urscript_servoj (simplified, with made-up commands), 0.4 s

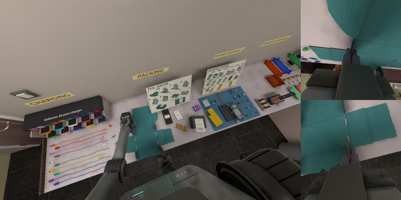R joints -29 11 -65 74 59 -13 35, 100 -73 887, 64 -4 -77, -15 -99 -8, 6. L joints 11 -8 -14 51 8 -92 0, 329 110 887, -48 4 -88, -14 -99 3, 6. Torso joints 740. Base. Head -20 69. Camera 212 -19 1847, 34 -12 -93, -34 -94 0
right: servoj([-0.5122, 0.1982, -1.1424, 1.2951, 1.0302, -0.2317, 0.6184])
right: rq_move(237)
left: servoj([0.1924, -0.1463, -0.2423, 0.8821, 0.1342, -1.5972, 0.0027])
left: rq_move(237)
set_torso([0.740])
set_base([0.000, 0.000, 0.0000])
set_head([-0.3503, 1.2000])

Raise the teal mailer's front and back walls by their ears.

right: servoj([-0.5184, 0.3137, -1.0415, 1.5619, 0.7808, -0.5671, 0.6436])
right: rq_move(255)
left: servoj([-0.0326, -0.0793, -0.3110, 1.2455, 0.1589, -1.4867, 0.0088])
left: rq_move(255)
set_base([0.000, 0.000, 0.0001])
